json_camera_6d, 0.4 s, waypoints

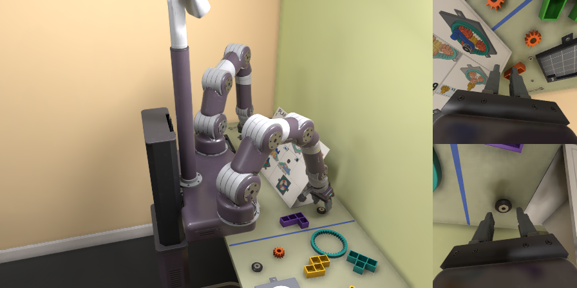R 437 248 1487, 30 67 68, -63 -40 67, 49. L 172 -14 1767, 21 63 75, -85 -26 46, 24. Base. Camera 1040, -2 -85 -52
{"right": {"position": [0.437, 0.248, 1.487], "rotation": [-0.716, 0.628, -0.305, -0.632, -0.395, 0.667], "gripper": 0.049}, "left": {"position": [0.172, -0.014, 1.767], "rotation": [-0.479, 0.735, -0.480, -0.852, -0.259, 0.455], "gripper": 0.024}, "base": [0.000, 0.000, 0.000]}

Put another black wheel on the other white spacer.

{"right": {"position": [0.438, 0.266, 1.498], "rotation": [-0.716, 0.629, -0.303, -0.630, -0.394, 0.669], "gripper": 0.049}, "left": {"position": [0.172, -0.014, 1.768], "rotation": [-0.477, 0.735, -0.481, -0.853, -0.258, 0.453], "gripper": 0.024}, "base": [0.000, 0.000, 0.000]}
